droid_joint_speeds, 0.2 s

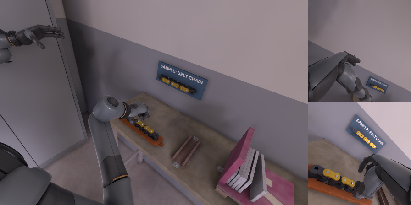R joints 1 45 -20 127 -11 -89 73, 523 -347 90, 25 -21 -94, 73 -60 33, 16, tips 18 23 108, 26 66 109, 6 44 75, -13 40 67. L joints 46 73 -47 97 8 27 139, 628 125 365, -3 -98 -19, -92 10 -39, 96, tips 17 13 122, 29 -106 123, 6 -107 125, -18 -107 121. Torso joints 648. Base. Camera 33 -461 568, 80 10 -60, 20 -97 10

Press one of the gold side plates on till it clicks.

[0.43, -0.24, -0.26, -0.28, -0.05, -0.39, 0.14, 0.89, 0.000, 0.012, 0.000, -0.001, -0.016, 0.000, 0.000, 0.000, 0.000, 0.000, 0.000, 0.000, 0.00, 0.00, 0.00, 0.01, 0.00, 0.00, 0.01, 0.00, 0.000, 0.000, 0.000, 0.000, 0.000, 0.000, 0.000, 0.000, 0.000, 0.000, 0.000, 0.000, -0.002, 0.000, 0.000, 0.00]
